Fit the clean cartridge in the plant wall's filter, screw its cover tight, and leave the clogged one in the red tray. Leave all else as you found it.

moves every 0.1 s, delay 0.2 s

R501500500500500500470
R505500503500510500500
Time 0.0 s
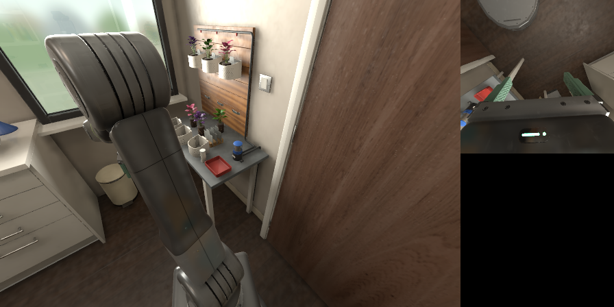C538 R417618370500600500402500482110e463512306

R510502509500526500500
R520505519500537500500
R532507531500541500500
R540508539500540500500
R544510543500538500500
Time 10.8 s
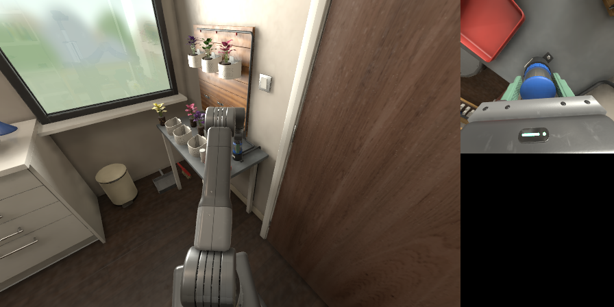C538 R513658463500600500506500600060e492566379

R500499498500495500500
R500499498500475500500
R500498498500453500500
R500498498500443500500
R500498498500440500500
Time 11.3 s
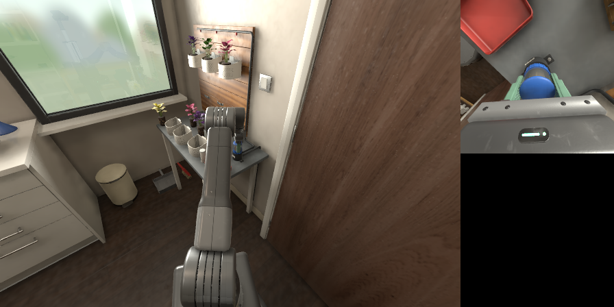C538 R513658463500600500481500598056e492566378

R500498498500440500500
R500498498500441500500
R499498498500441500500
R499498498500441500500
R499498498500441500500
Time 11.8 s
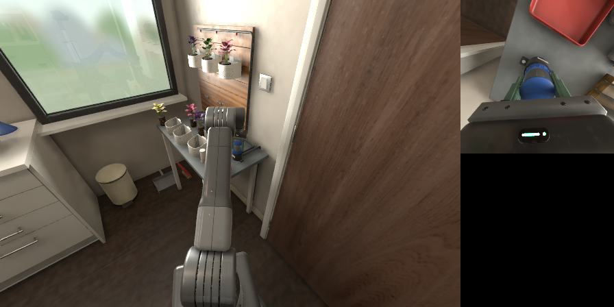C538 R513658463500600500403500526056e492566378

R499498498500441500500
R499498498500440500500
R499498498500440500500
R499498498500441500500
R499498498500441500500
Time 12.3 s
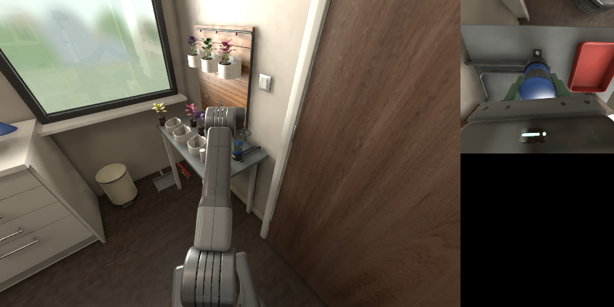C538 R513658463500600500435500424056e492566378

R499498498500440500500
R498498498500440500500
R498498498500441500500
R498498498500441500500
R498498498500441500500
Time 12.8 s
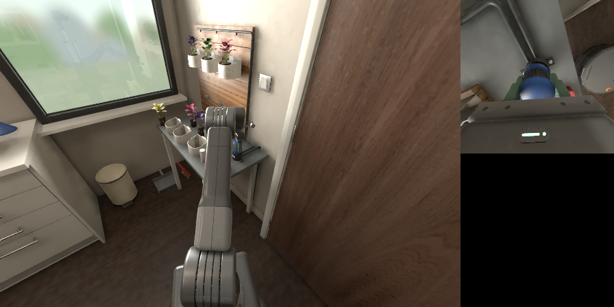C538 R513657463500600500539500408056e492566378

R499498497500445500510
R499498497500465500509
R499499497500487500500
hold
hold
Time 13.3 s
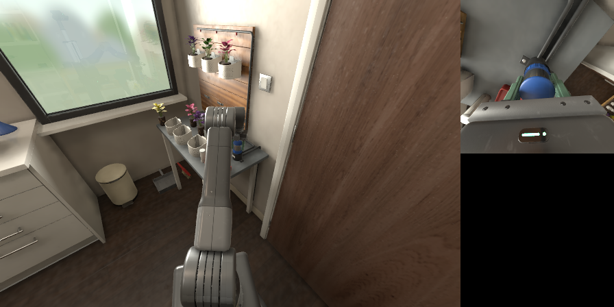C538 R513657463500600500595500470056e492566378

hold
hold
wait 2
R499499499500525500500
R499499499500550500500
R500499499500558500500
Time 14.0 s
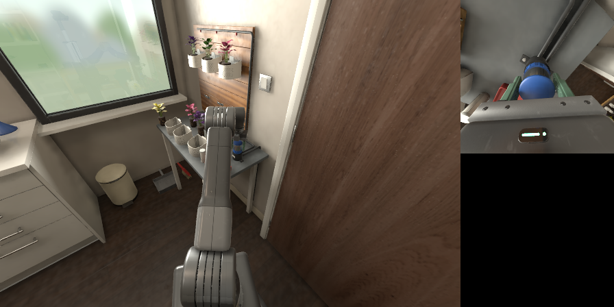C538 R513657463500600500596500470065e492566378

R500499499500558500500
R500499499500558500500
R499499499500559500500
R499499499500559500500
R499499499500558500500
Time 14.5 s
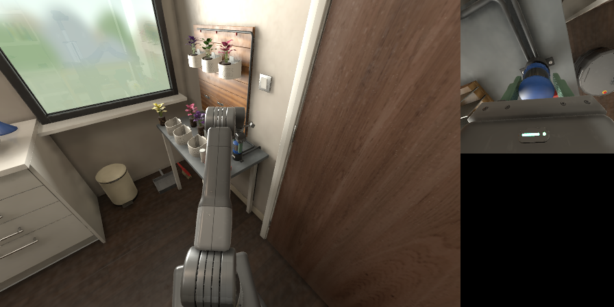C538 R513657463500600500523500403065e492566379

R500499499500558500500
R500499499500559500500
R500498499500559500500
R500498499500559500500
R500499499500559500500
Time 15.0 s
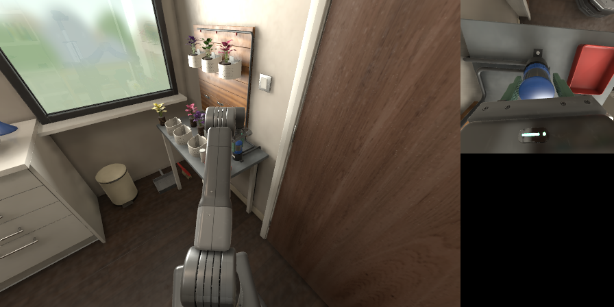C538 R513657463500600500423500437065e492566379

R499500499500558500500
R499499499500558500500
R499499499500559500500
R500499499500559500500
R500499499500559500500
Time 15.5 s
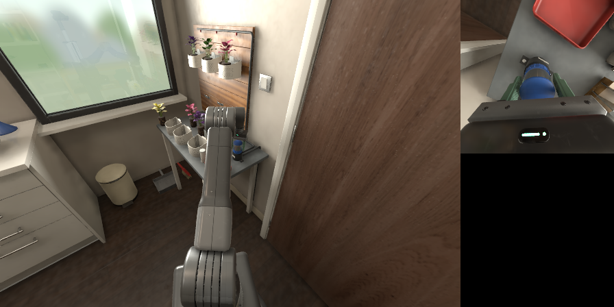C538 R513657463500600500409500541065e492566379

R500499499500558500500
R499499499500554500483
R499499499500534500500
R499499499500512500500
hold
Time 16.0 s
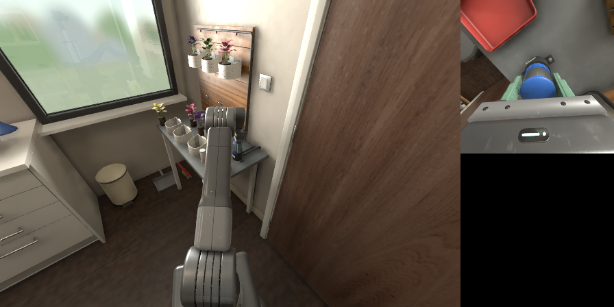C538 R513657463500600500495500600065e492566379

hold
R500499498
R500499498500496500500
R500499498500475500500
R500499498500453500500
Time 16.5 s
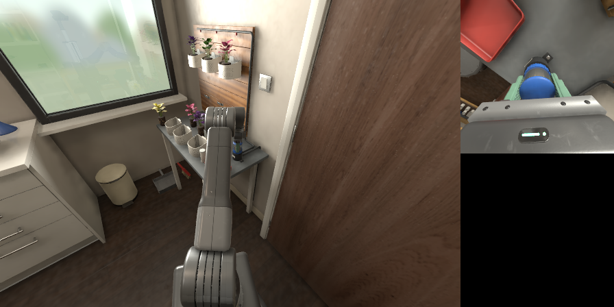C538 R513657463500600500506500600056e492566379

R500499498500443500500
R500499498500441500500
R500499498500441500500
R500499498500441500500
R499499498500441500500
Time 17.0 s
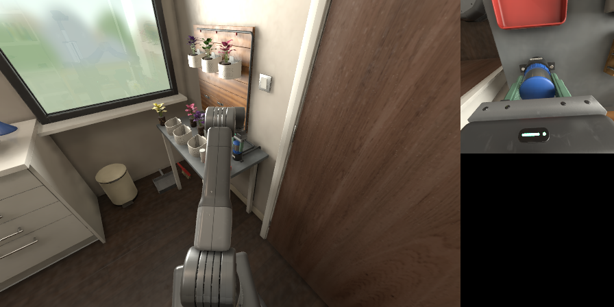C538 R513657463500600500431500573056e492566379

R499499499500441500500
R499499499500441500500
R499499498500442500500
R499499498500442500500
R499499498500441500500
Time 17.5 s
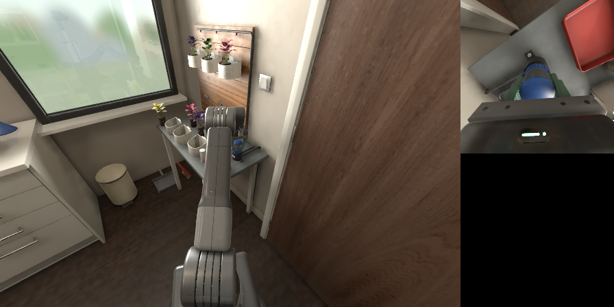C538 R513657463500600500405500470056e492566379

R499499498500441500500
R499499498500441500500
R498499498500441500500
R498499498500441500500
R498499498500441500500
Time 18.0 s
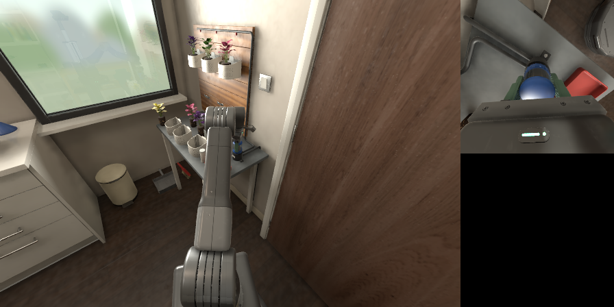C538 R513657463500600500485500401056e492566378

R498499497500442500500
R499499497500442500500
R499499497500445500510
R499499497500466500509
R499499497500488500500
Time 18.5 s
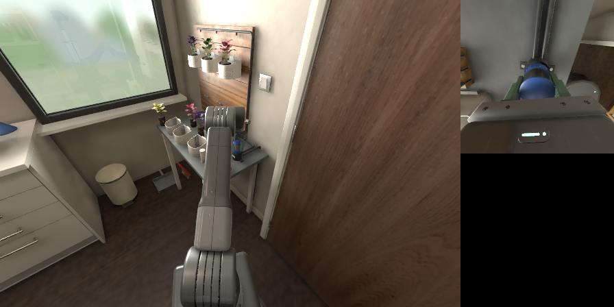C538 R513657463500600500582500443056e492565378

hold
hold
hold
hold
hold
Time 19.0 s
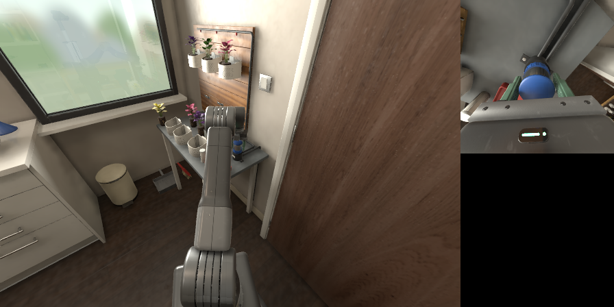C538 R513657463500600500596500471065e492565378

R499499499500525500500
R499499499500550500500
R500499499500558500500
R500499499500558500500
R500499499500559500500
R499499499500559500500
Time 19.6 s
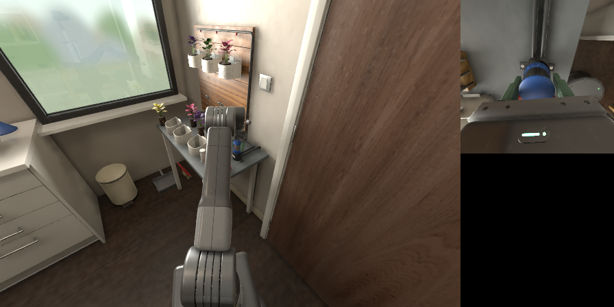C538 R513657463500600500563500422065e492565378

R499499499500558500500
R499499499500558500500
R500499499500559500500
R500499499500559500500
R500499499500559500500
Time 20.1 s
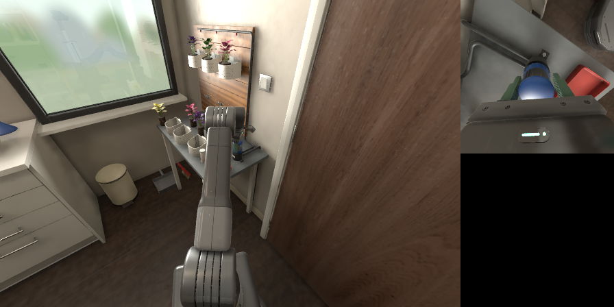C538 R513657463500600500458500409065e492565378

R499499499500559500500
R499499499500558500500
R500499499500558500500
R500499499500559500500
R500499499500559500500
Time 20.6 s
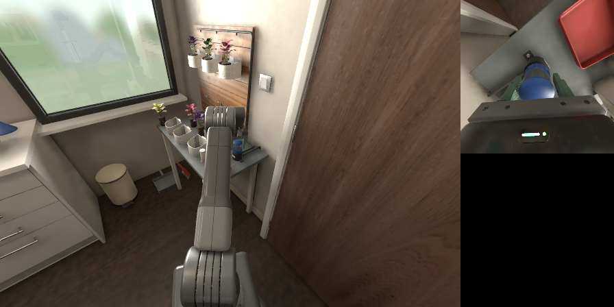C538 R513657463500600500400500498065e492565378

R499499499500558500500
R499499499500558500500
R499499499500559500500
R500499499500555500483
R500499499501534500500
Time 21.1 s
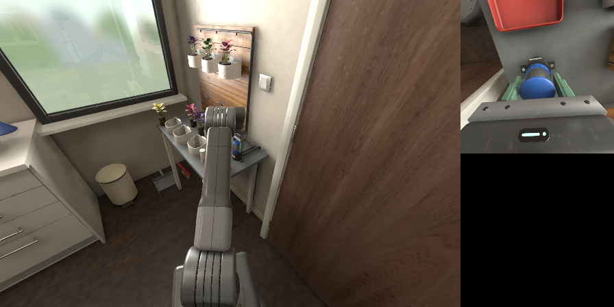C538 R513657463500600500454500589065e492566379

R500499499501512500500
hold
hold
hold
R499498498500495500500
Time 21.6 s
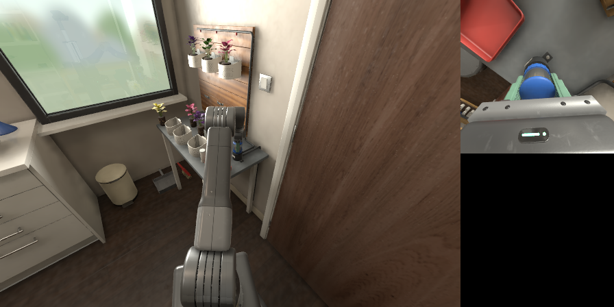C538 R513657463500600500506500600056e492566378

R499498498500475500490
R499498498500453500500
R500498498500442500500
R500498498500440500500
R500498498500440500500
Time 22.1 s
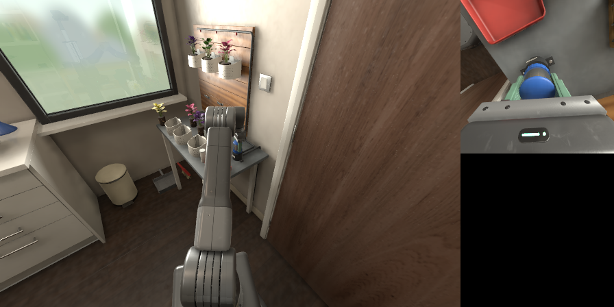C538 R513657463500600500460500592056e492565378

R499498498500440500500
R499498498500440500500
R499498498500440500500
R499498498500440500500
R499498498500440500500
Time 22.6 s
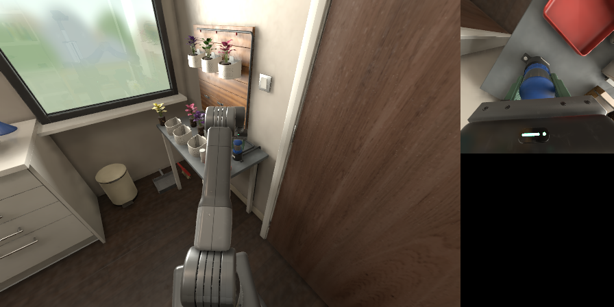C538 R513657463500600500400500504056e492565378

R499498498500441500500
R499498498500441500500
R499498498500440500500
R499498498500440500500
R499497498500440500500
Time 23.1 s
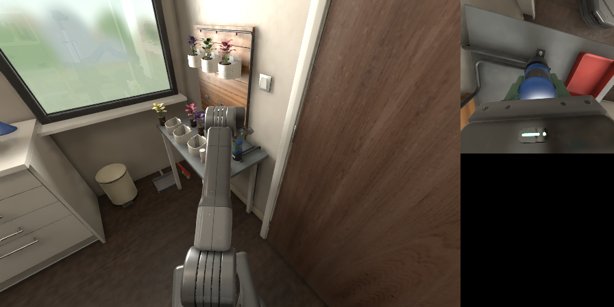C538 R513657463500600500452500412056e492566378

R499497498500440500500
R499496498500440500500
R499496498500440500500
R499495498500440500500
R499494498500444500500
